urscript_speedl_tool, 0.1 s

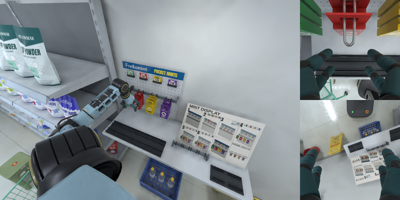R 348 170 21, 0 100 0, -70 0 71, 112, tips 19 -66 131, 19 66 131, -19 66 131, -19 -66 131. L -128 531 563, 13 95 29, 91 0 -42, 62, tips 19 39 131, 19 -39 131, -19 -39 131, -19 38 131. Base. Head 45 40. Camera 763, 0 64 77, 100 0 0

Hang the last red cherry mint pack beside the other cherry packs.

speedl(in_tool([0.000, 0.000, 0.000, 0.00, 0.00, 0.00]), a=5) # right
rq_move(0) # right
set_thumb([0.000, 0.000, 0.000]) # right
set_index([0.000, 0.000, 0.000]) # right
set_middle([0.000, 0.000, 0.000]) # right
set_ring([0.000, 0.000, 0.000]) # right
speedl(in_tool([-0.180, 0.000, -0.124, 0.00, 0.00, 0.00]), a=5) # left
rq_move(113) # left
set_thumb([0.000, 0.000, 0.000]) # left
set_index([0.000, 0.000, 0.000]) # left
set_middle([0.000, 0.000, 0.000]) # left
set_ring([0.000, 0.000, 0.000]) # left
set_base([0.000, 0.000, 0.00])
set_head([0.00, 0.00])
